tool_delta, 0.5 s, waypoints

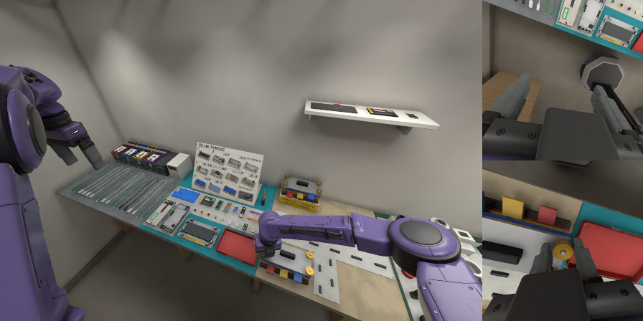R 97 697 294, 0 100 0, -99 0 -12, 34. L -479 301 389, 0 100 0, 98 0 -21, 94. Base. Camera 769, 0 60 80, 100 0 0

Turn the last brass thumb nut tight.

R500500500500500521483 L500500500500500500500 B500500500
